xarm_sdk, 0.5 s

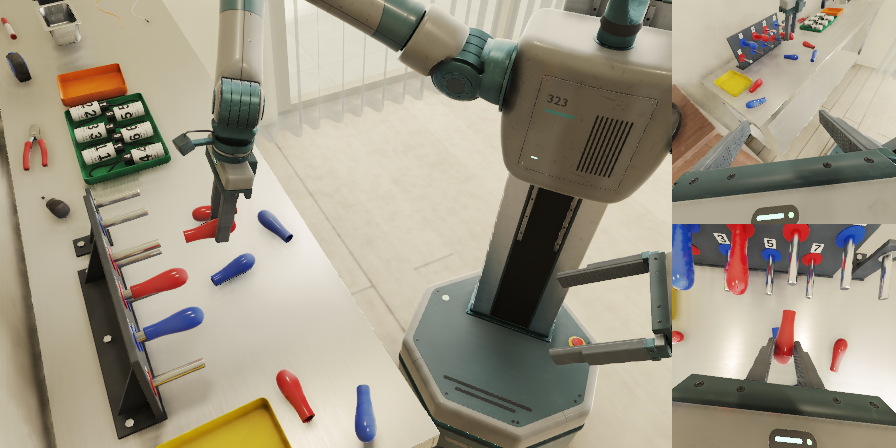R 497 -552 974, 19 -17 -97, -68 -73 0, 34. L 511 43 1068, 8 -79 -61, -100 -10 -1, 128. Camera 1086 -49 1748, -64 -29 -72, -42 91 0
right.set_servo_cartesian([497.0, -552.2, 974.5, -179.7, -14.8, -42.9])
right.set_gripper_position(225)
left.set_servo_cartesian([511.4, 42.8, 1068.4, -178.9, -52.4, -85.2])
left.set_gripper_position(850)

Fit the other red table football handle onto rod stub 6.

right.set_servo_cartesian([516.0, -575.1, 979.1, -179.6, -15.4, -38.6])
right.set_gripper_position(162)
left.set_servo_cartesian([511.8, 42.7, 1068.2, -178.8, -52.5, -85.3])
